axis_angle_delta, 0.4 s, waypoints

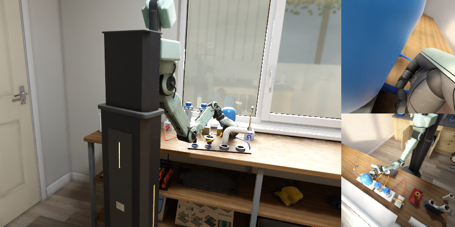R 758 -151 25, 21 -2 -98, 19 -98 6, 0, tips 18 50 127, 25 63 131, 9 54 75, -14 52 67. Base. Camera -768 -608 542, 82 53 -23, 55 -84 4

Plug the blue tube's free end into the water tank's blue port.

position: 0.0 0.5 0.4; rotation: -0.52 0.51 0.69 0.7; thumb: 0.8 2.3 -1.6; index: 0.6 -2.7 -2.2; middle: 0.0 0.0 0.0; ring: 0.0 0.0 0.0
